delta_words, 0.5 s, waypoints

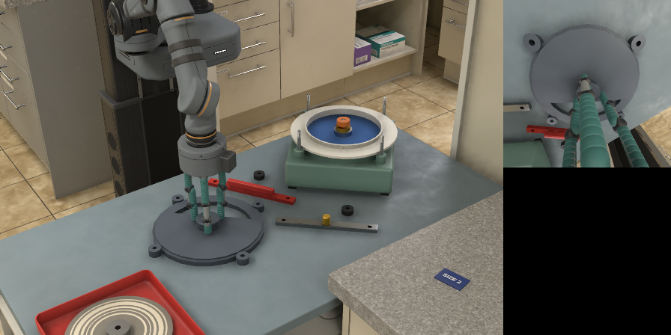R -127 959 1332, 0 100 1, -84 0 -54, 50. Base. Camera 993, -2 53 85, 100 3 0

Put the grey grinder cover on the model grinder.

R right 41 up 127 away 29 close 6
